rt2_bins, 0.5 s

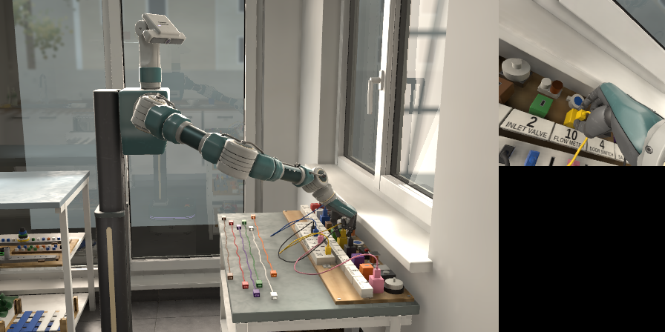R 693 -201 866, 3 8 -100, 99 -14 2, 8, tips 13 30 124, 15 62 126, 6 43 70, -10 40 63, -21 40 57. Base. Camera 188 -1806 1434, 11 97 -20, 99 -11 1

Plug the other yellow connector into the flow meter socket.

0 127 127 132 123 127 135 227 128 128 128 128 127 128 128 128 132 128 128 129 128 128 130 128 128 128
